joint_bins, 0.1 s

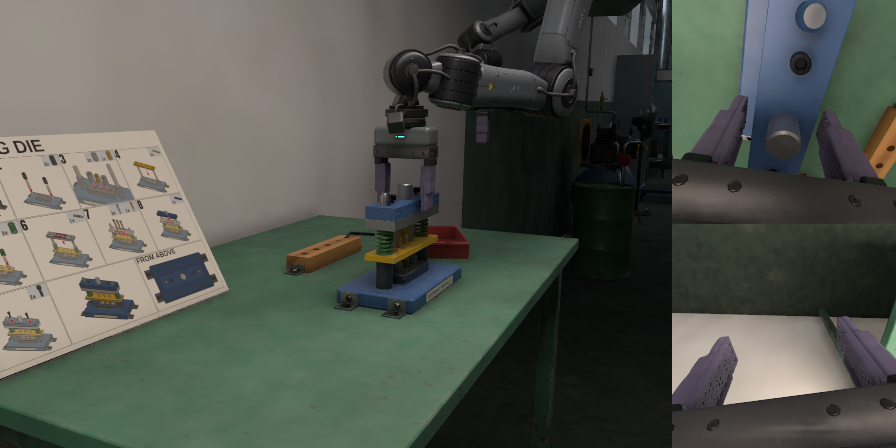R joints 48 73 -84 133 -71 -32 144, 245 -306 1067, 0 0 -100, 0 100 0, 94. L joints 7 0 58 95 -37 -100 -123, 319 543 1001, 0 1 -100, 98 -20 0, 66. Torso joints 677. Base. Camera 139 1605 1160, 27 -95 -18, -96 -27 0

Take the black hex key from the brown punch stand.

128 128 128 128 128 128 128 255 130 127 130 132 127 123 126 179 128 128 128 128
